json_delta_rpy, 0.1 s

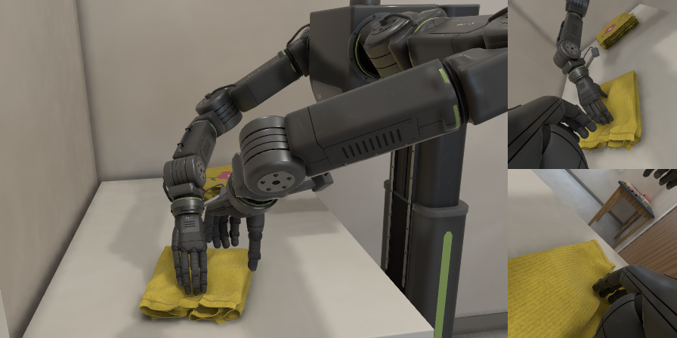R 420 137 20, 0 0 -100, 0 100 0, 81, tips 13 -10 103, 18 89 104, 4 90 105, -11 90 102, -23 87 86. L 363 345 167, 3 -9 -100, -30 95 -9, 55, tips 12 -6 105, 17 -73 105, 3 -73 105, -11 -74 103, -24 -75 91. Base. Camera 442 948 464, -16 -95 -28, -99 17 -2

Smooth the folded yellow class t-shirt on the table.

{"right": {"position": {"x": 0.4, "y": 0.0, "z": 0.9}, "rotation": {"roll": 0.0, "pitch": 0.0, "yaw": -0.7}}}
